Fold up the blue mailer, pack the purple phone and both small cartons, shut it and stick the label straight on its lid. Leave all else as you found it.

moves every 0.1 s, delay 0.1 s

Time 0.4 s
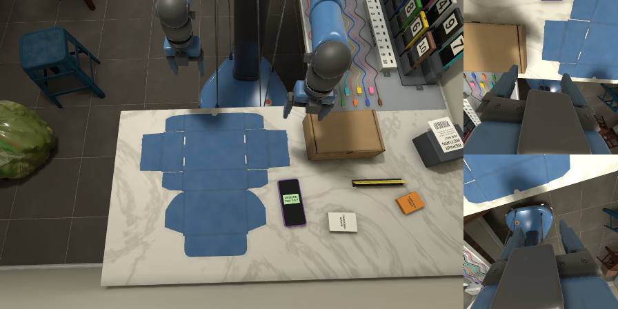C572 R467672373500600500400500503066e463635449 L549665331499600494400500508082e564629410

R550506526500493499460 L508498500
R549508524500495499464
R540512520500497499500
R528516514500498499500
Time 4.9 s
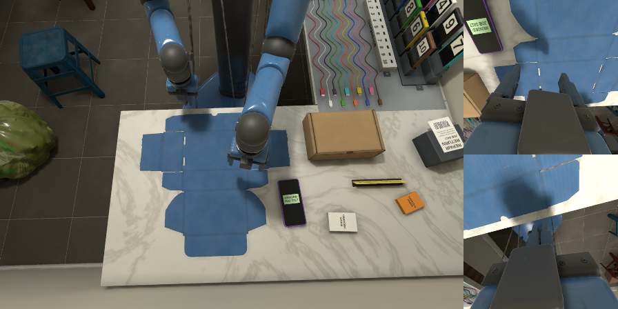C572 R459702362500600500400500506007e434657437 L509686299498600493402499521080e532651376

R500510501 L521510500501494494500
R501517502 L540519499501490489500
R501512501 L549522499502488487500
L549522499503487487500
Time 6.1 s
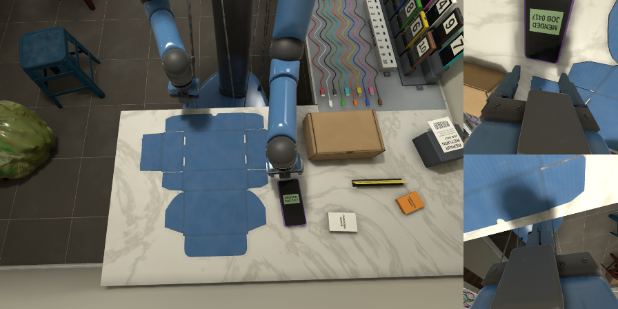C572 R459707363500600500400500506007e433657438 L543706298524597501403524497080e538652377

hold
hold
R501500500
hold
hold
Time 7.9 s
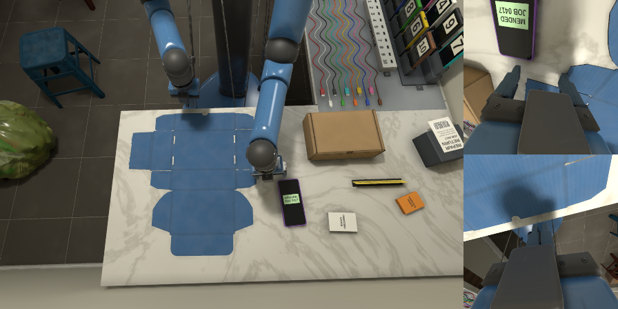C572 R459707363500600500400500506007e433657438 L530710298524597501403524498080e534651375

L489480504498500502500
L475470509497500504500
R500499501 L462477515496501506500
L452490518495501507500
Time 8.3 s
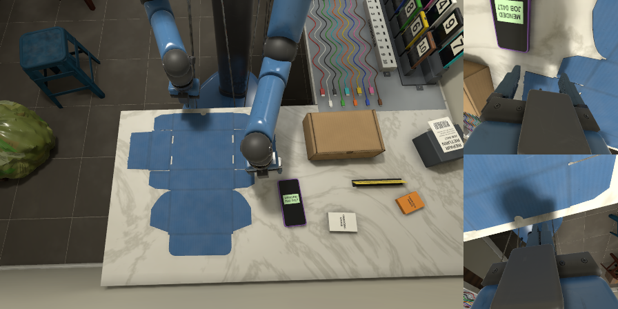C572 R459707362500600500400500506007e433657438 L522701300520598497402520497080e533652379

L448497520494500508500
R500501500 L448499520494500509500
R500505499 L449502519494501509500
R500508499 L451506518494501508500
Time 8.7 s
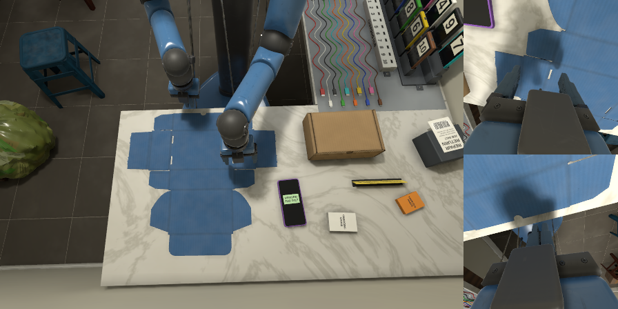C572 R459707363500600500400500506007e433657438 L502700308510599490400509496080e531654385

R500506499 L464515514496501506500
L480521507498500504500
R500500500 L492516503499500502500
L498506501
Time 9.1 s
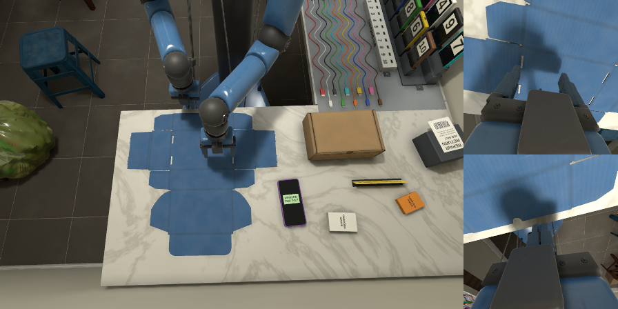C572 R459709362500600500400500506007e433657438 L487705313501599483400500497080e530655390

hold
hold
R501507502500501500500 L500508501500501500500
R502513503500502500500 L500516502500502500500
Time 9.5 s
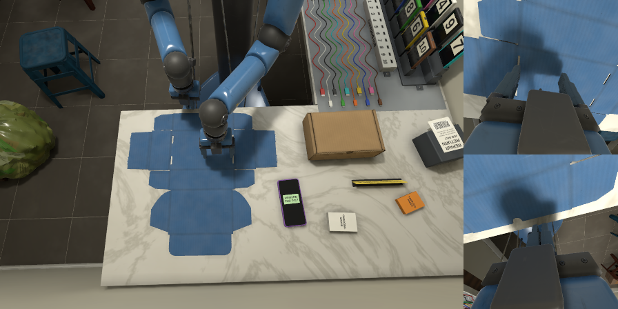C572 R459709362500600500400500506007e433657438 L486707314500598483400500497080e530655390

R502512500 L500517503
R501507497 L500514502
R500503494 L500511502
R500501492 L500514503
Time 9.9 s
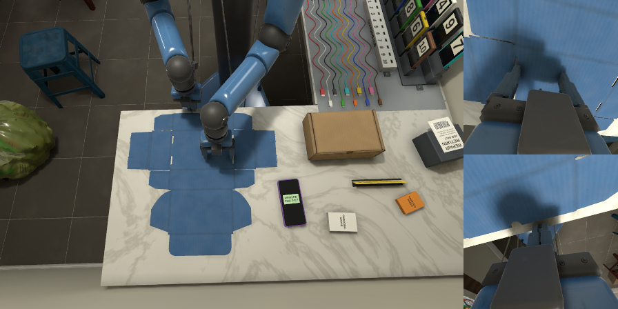C572 R460714362500600500400500508007e433657437 L486712314500598482400500499080e531655391

R500501489 L500515503
R499501489
R499500491500500496500
R499499491499500492500
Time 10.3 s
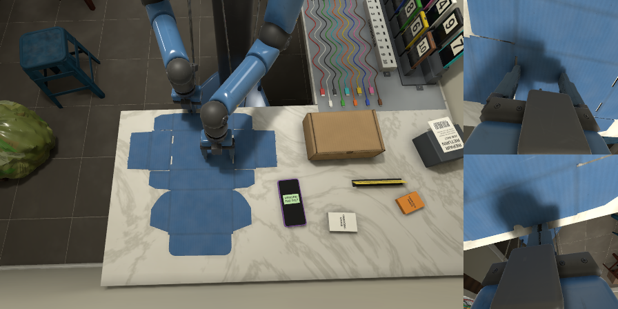C572 R460714361501600501400501508007e434657435 L486712314500598481400500499080e531655391

R499498491498499488500
R499498491498497484500
R499498491495493485500
R499498490491489489500
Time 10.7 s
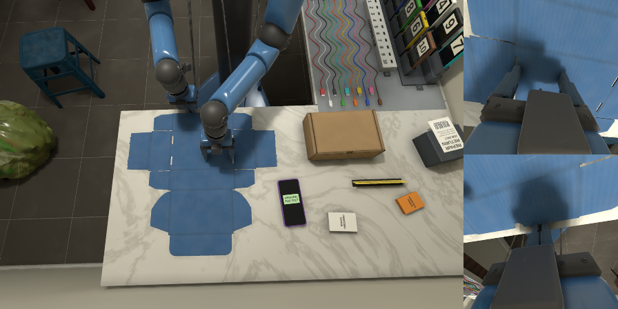C572 R460713360520598501402520504006e435657438 L486712314500598481400500499080e531655391

R499497490486492493500
R499496490482496495500
R500495490480499497500
R501494489479500498500
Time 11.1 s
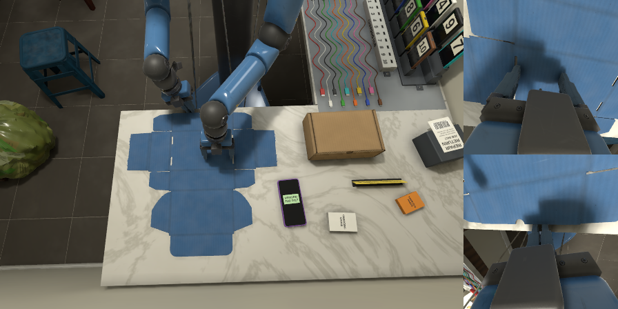C572 R459712360530595488405529490007e435656446 L486712314500598481400500499080e531655391

R501494488479501498500
R501493487480502497500
R502490486482502497500
R502486482484502497500
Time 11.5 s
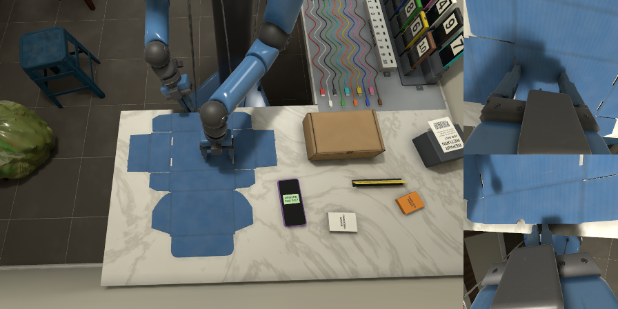C572 R459711358532587462405528484008e433652459 L486712314500598481400500498080e531655391

R501483475491502499500
R500482470498503503500
R500483468504503505500
R500487468508503506500
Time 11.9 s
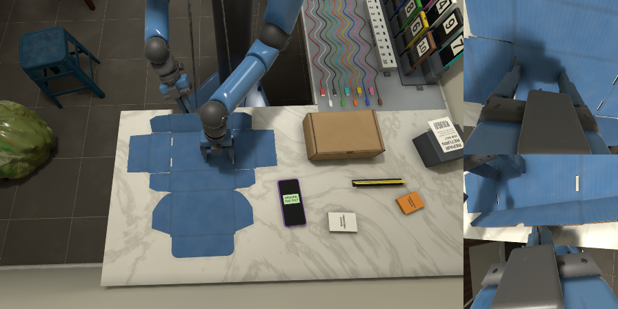C572 R460703349530582451404525484007e433653455 L486712314500598481400500498080e531655391

R500492467509503505500
R501498466508503504500
R501506468508502504500
R500513472508502505500
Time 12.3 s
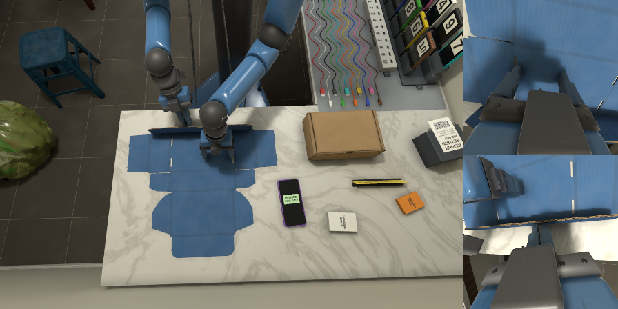C572 R460701338522589460403520490007e435656440 L486712314500598481400500498080e530655391

R500515482505501503500
R499515492
R499516497
R499519499
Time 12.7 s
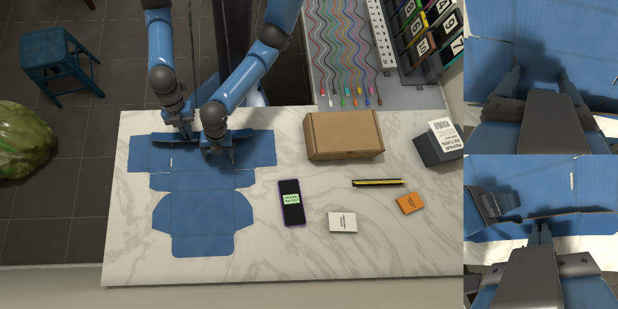C572 R460705331518592465402517493006e436657429 L486712314500598481400500498080e530655391

R499518500
R499517501504500500500
hold
hold
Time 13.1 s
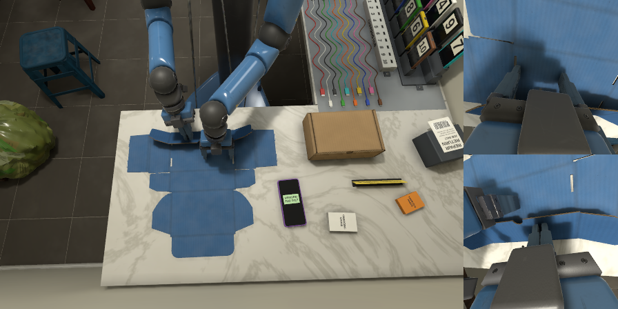C572 R460706330518591463402516492006e436657429 L486712314500598481400500498080e530655391

hold
hold
hold
hold
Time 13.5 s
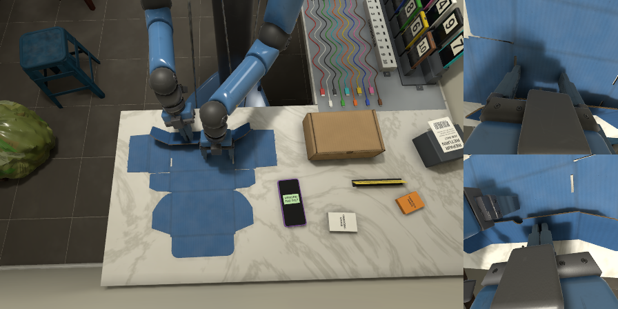C572 R460707329518591463402516492006e436657429 L486712314500598481400500498080e530655391

hold
hold
hold
hold
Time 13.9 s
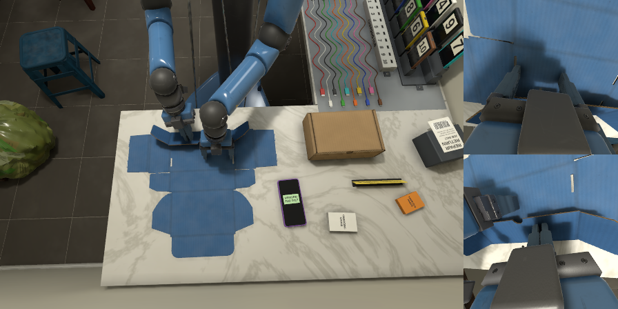C572 R460707330518591463402516492006e436657429 L486712314500598481400500498080e530655391

hold
hold
hold
hold
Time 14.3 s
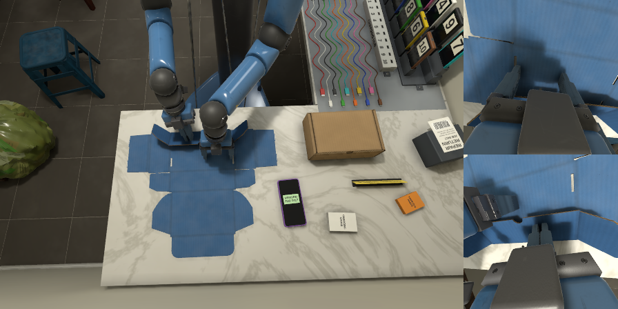C572 R460708330518591463402516492006e436657429 L486712314500598481400500498080e530655391

hold
hold
R499509503
hold
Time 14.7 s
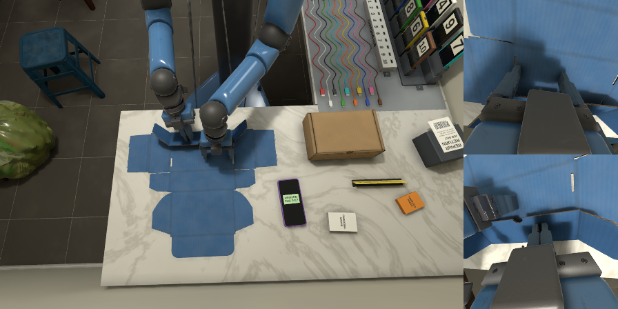C572 R460708330518591464402516492006e436657429 L486712314500598481400500498080e530655391

hold
R495493510506500505500
R489480519508500510500
R482485526507502511500
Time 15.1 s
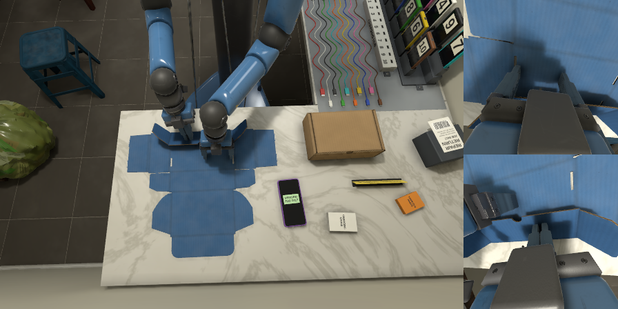C572 R460706332515593466401514493007e436657429 L486712314500598481400500498080e530655391

R477498532507503510500
R470508530506502507500
R464513523504500503500
R462516516503500500500
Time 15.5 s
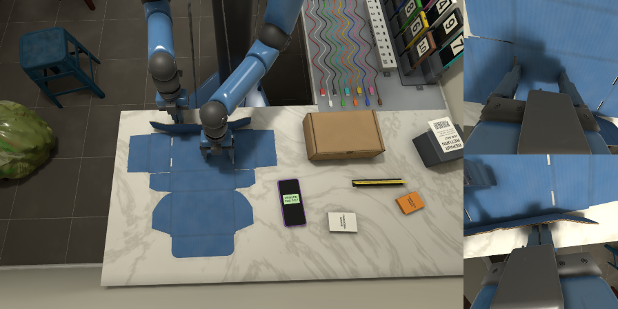C572 R450704344501597475400500496007e435657437 L486712314500598481400500498080e530655391

R462517508
R469512494
R477504480
R484501471501500498500
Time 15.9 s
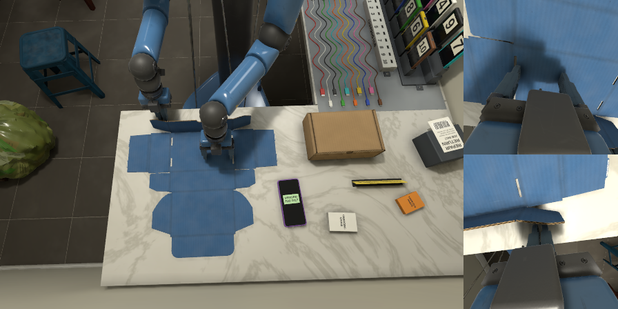C572 R434710348502597477400501496007e437656441 L486712314500598481400500498080e530655391

R490501468502500496500
R499501468504500492500
R507500470507499489500
R514499473509499488500
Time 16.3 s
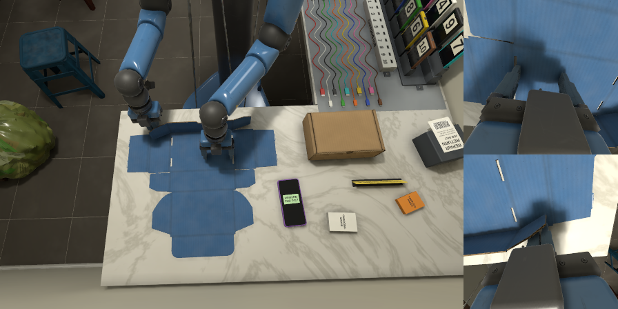C572 R431710334511598482401511496007e435657421 L486712314500598481400500498080e530655391

R521500476510499489500
R527501483511498493500
R530500490511497497500
R530500499509498500500
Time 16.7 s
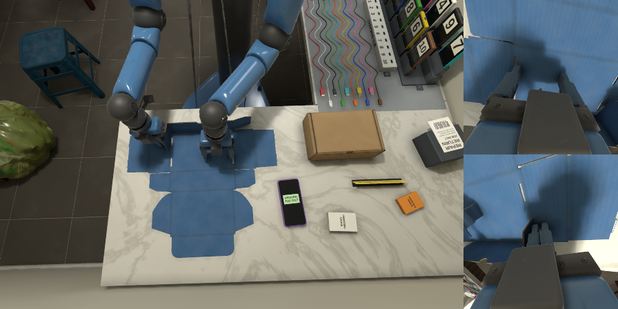C572 R439710326524597496403524496007e434654408 L486712314500598481400500498080e531655391

R529501507506499500500
R526501515503499500500
R521501519
R512501513
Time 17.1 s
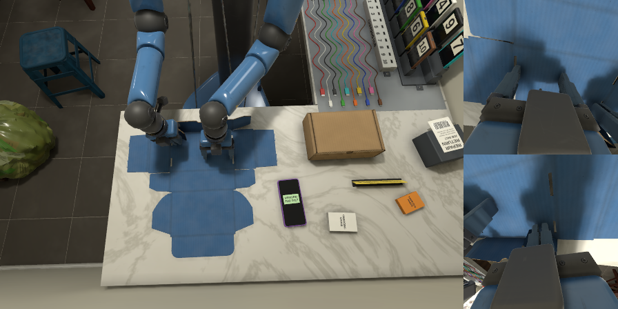C572 R451709329524597505403524496007e436654405 L486712314500598481400500498080e530655391

R503501504501500499500
hold
hold
hold
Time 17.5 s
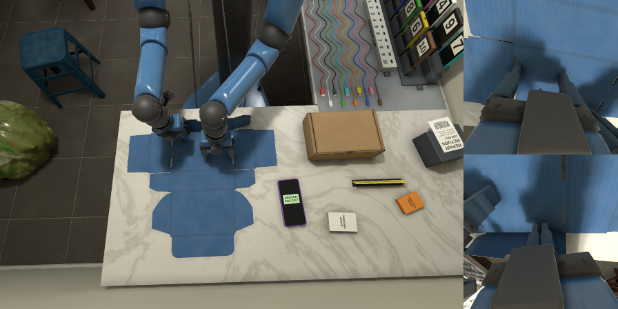C572 R454709333524597506403524496007e437654408 L486712314500598481400500498080e530655391

R500501499
R500502498
hold
hold
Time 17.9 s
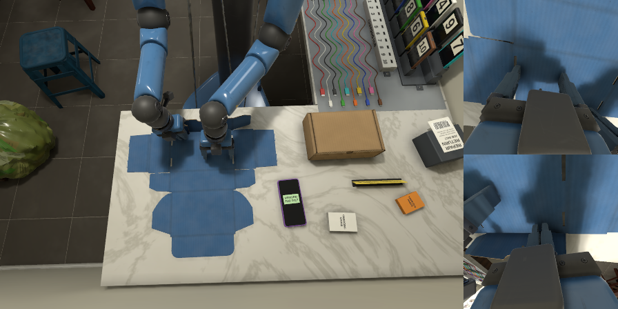C572 R454710332524597506403524496007e437654408 L486712314500598481400500498080e530655391

hold
R495498476497501505493
R489495453493501509500
R482493446493501510500
R475494449495500510500
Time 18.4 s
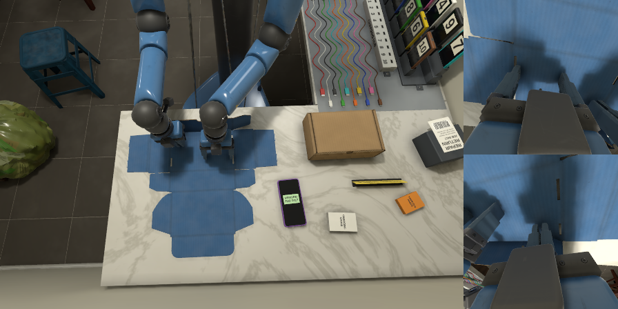C572 R452708323518598501402518496002e438652401 L486712314500598481400500498080e530655391

R467496455497498508500
R461498462500497506500
R458500465501496505500
R458501467502496504500
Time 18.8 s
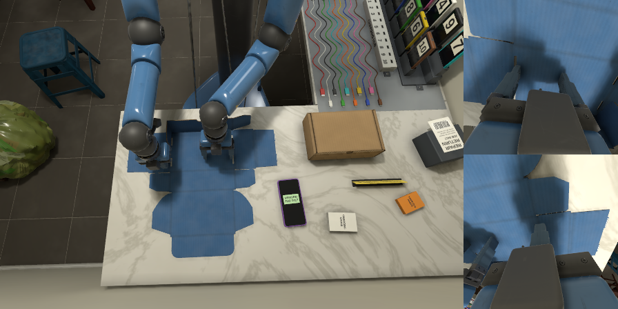C572 R436706301505600497400505492000e434642380 L486712314500598481400500498080e530655391

R464506474502496504500
R473511481501497503500
R485515490
R496516496
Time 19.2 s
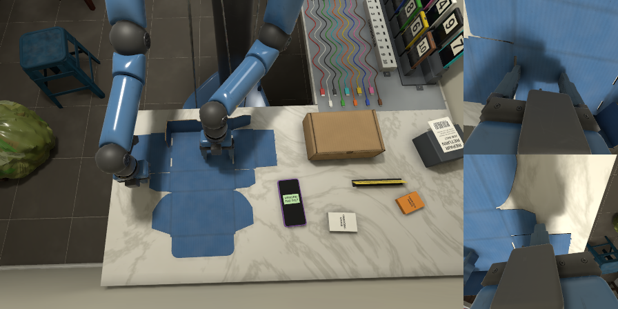C572 R423709292501600500401501487000e430634370 L486712314500598481400500498080e530655391

R502513498
R504509498
R506505499
R507503499
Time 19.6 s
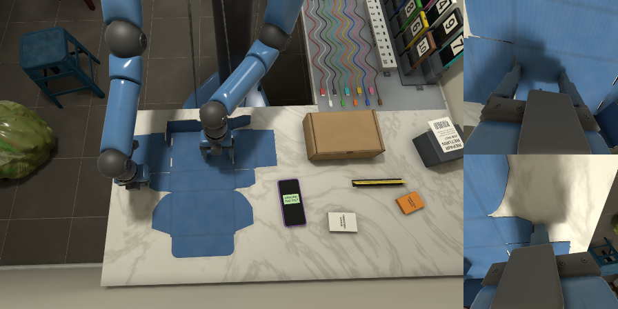C572 R423714291500600500401500487000e430631367 L486712314500598481400500498080e530655391

R508502500
R508502500
R507502499497500499500
R506501499493500498500
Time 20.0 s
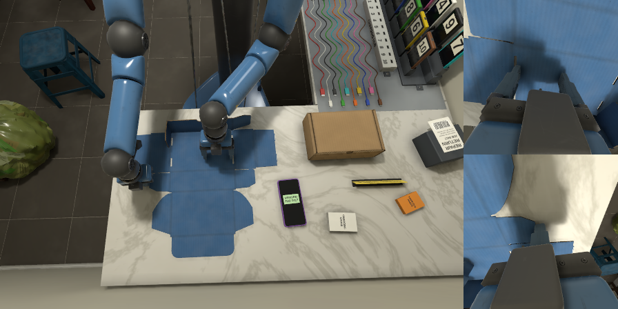C572 R424714291499600499401499488000e431632368 L486712314500598481400500498080e531655391

R506500499488500498500
R506499500484502497500
R507499500486507494500
R507499501490510490500
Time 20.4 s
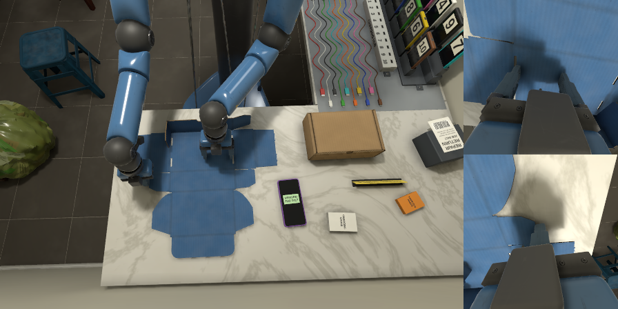C572 R424713291500598479400499492000e432644383 L486712314500598481400500498080e531655391

R508498501494508484500 L501515504
R508497500496503478500
R509496500498500475500
R510496500500499475500
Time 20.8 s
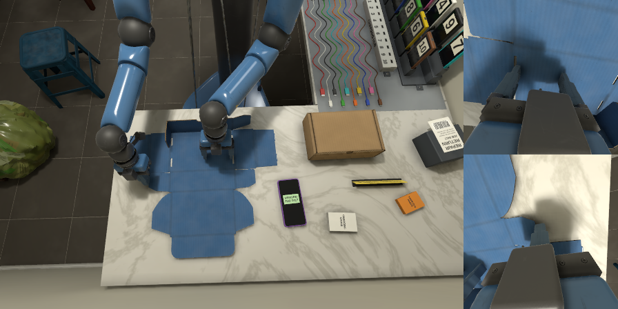C572 R425711291521593469403523501000e427645386 L486712314500598481400500498080e531655391

R511495500500497475500
R514493500499496476500
R521490501501497483500
R526486501504497493500
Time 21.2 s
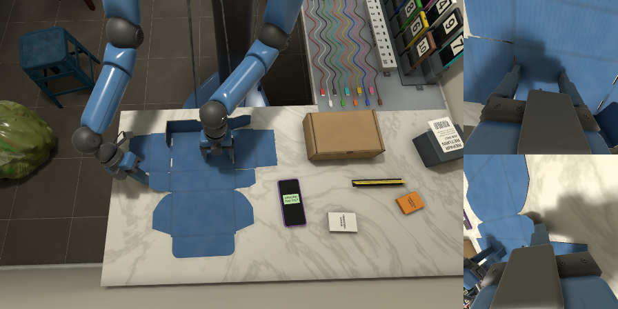C572 R428708291550581470414551497000e422643383 L486712314500598481400500498080e531655391

R526485500508494501500
R526489500512492507500
R527494500512493510500
R527499500510494511500
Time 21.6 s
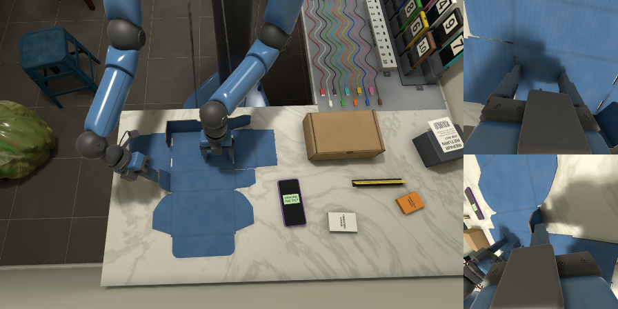C572 R441702292551585486414551496000e427640377 L486712314500598481400500498080e531655391

R526506500509496511500
R525511499508497511500
R521518499505498510500
R516521499502499509500
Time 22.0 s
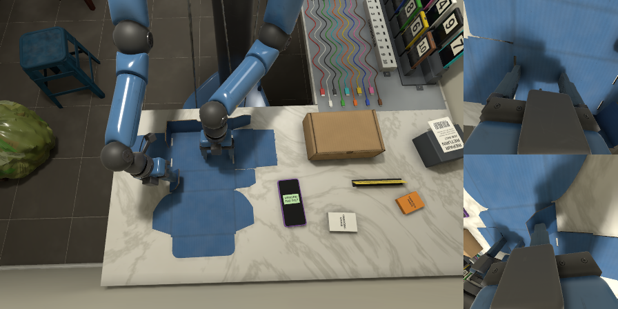C572 R451704293538593499407538496000e433636372 L486712314500598481400500498080e530655391

R509515500501499506500
R502503500500500502500
R494490504497501503500
R489482510494501506500
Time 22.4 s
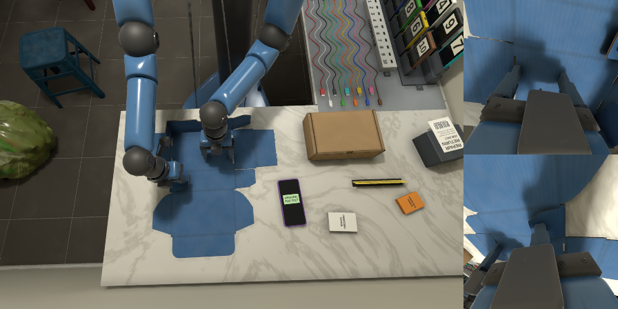C572 R455708293529596500404529496000e437637373 L486712314500598481400500498080e530655391

R493485517493501509500
R500493521493501511500 L501514503
R505500523493501512500 L501507501502499500500
R507503523494501512500 L501499498502498500500
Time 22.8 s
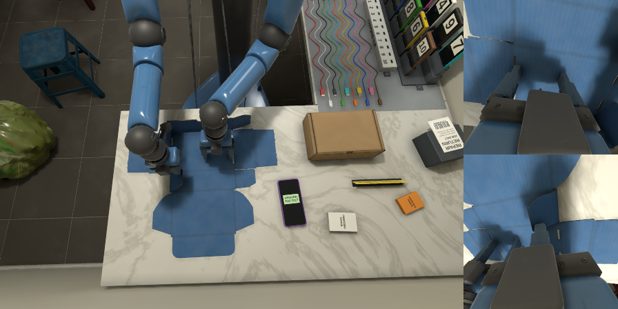C572 R453703300516598491401516495000e439645385 L486712314500598481400500498080e530655391

R510508523495501510500 L501489497
R512512522497501506500 L501480498
R508509514498500503500 L501485501499499500500
L500495501
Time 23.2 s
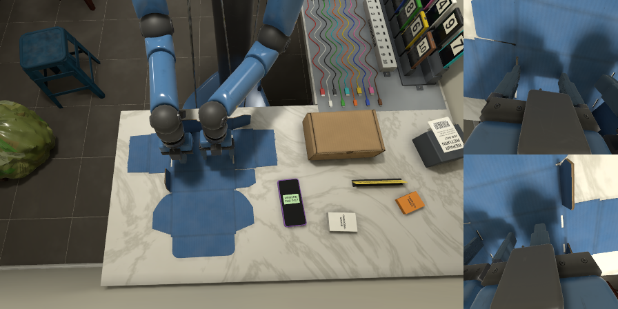C572 R457706310502599483400501496000e442652399 L486708314501599483400500497080e530655390

hold
hold
R500501500
hold
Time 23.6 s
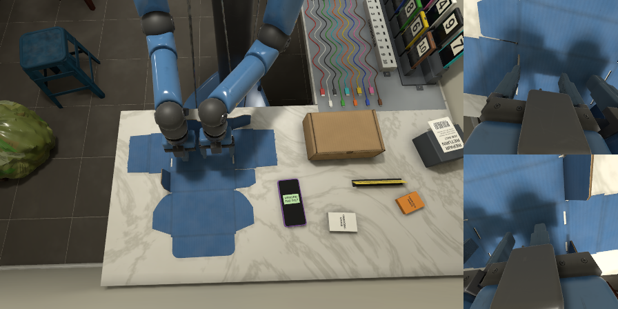C572 R458707311501598482400500496000e442652400 L486707314501598483400500496080e530655390

R500499501500500500540 L509500496501501500460
R500499500500500500540 L523499489503502500460
R501503500500500500540 L533499484505502500460
R502511500500500500540 L536500481506502500500
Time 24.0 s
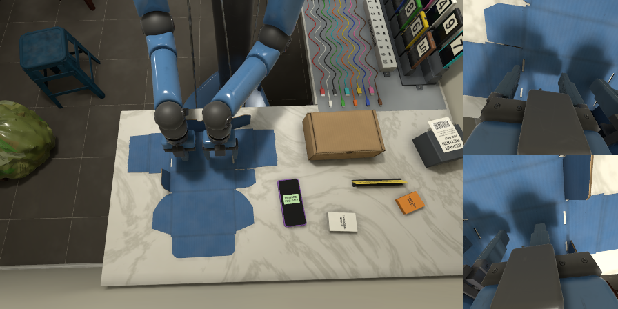C572 R458707311501598482400500496000e442652400 L491706311501599485400500497080e531655389

R501514500500500500536 L537500481505502500460
R500512500 L536499482504502500460
R500511500 L536499483505502500460
R500512501 L535499482505502500460
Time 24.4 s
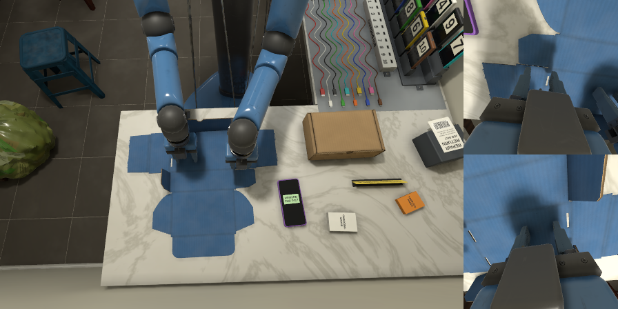C572 R458712311501598482400500496050e442652400 L509706302500600494400500501034e534653381

R500510501 L532503484504502499500
R500511501 L527510487503502499500
L518515491502501500500
L508517495
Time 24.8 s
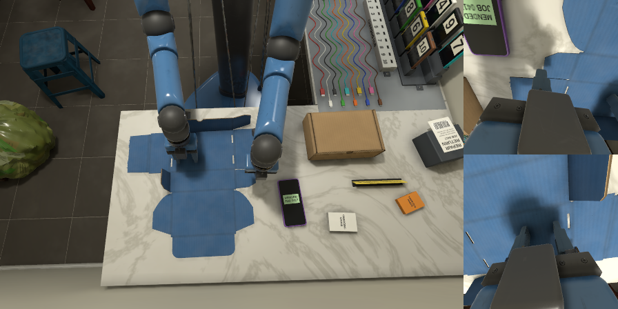C572 R458712311501598482400500496050e442652400 L522708296500600499400500504000e536651375

L500515498
L497511499
L495506498
L493502498
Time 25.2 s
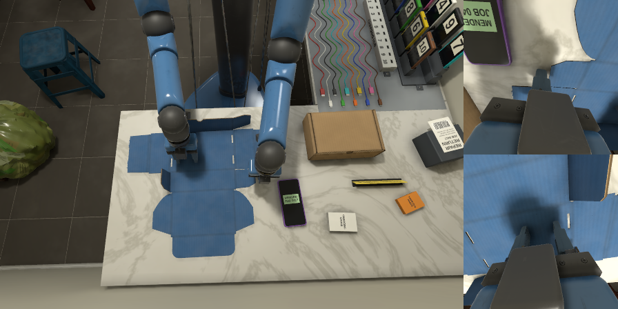C572 R458712311501598482400500496050e442652400 L522714296500600500400500504000e536651374

L490502498
L491502498
L493501498499500500500
L494501498495500500500
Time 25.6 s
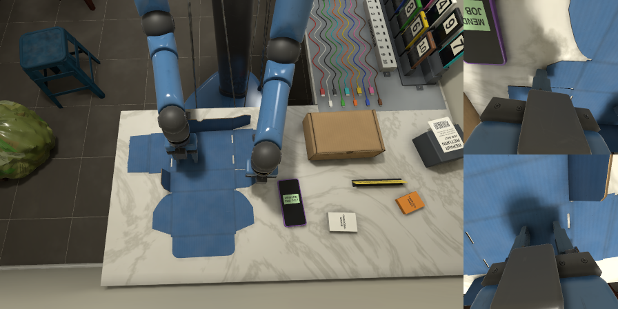C572 R458712311501598482400500496050e442652400 L520714296500600500400500504000e535651374

L495500498490500501500
L494499498486499501500
L494498498485496502500
L494498499486491506500
